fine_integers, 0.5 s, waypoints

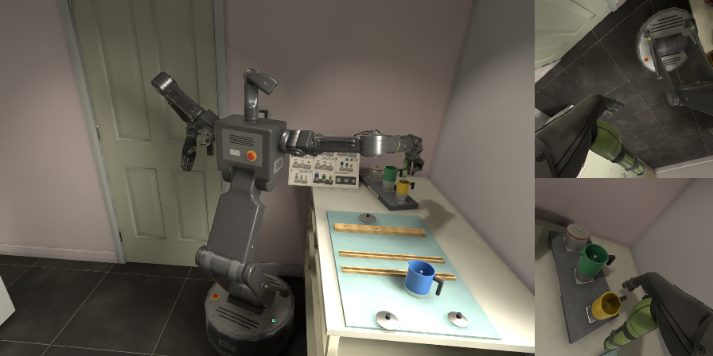R 352 -673 175, 0 1 -100, 97 -26 0, 95, tips 15 -9 124, 24 100 126, 6 102 126, -10 40 66, -22 40 59. L 24 379 162, -88 -37 -30, -21 -25 94, 96, tips 15 12 123, 21 -106 124, 4 -106 125, -13 -107 122, -28 -104 102. Base. Camera -1175 -651 785, 82 39 -42, 44 -90 2
35244,-67253,17513,-24894,-19134,-96,9499,1517,-866,12412,2354,10048,12602,632,10217,12556,-973,4010,6593,-2172,3953,5932,2438,37878,16183,17236,-9664,-8975,9600,1504,1199,12309,2110,-10567,12423,401,-10621,12530,-1255,-10690,12154,-2815,-10437,10222,0,0,0

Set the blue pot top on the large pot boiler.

30744,-70254,17564,-29238,-11443,-142,9467,1525,-876,12429,2348,10203,12515,624,10181,12530,-974,4011,6606,-2133,3947,5867,2411,37875,16183,17228,-9658,-8978,9600,1503,1199,12309,2110,-10565,12424,402,-10619,12530,-1255,-10692,12154,-2815,-10436,10223,9,7,1
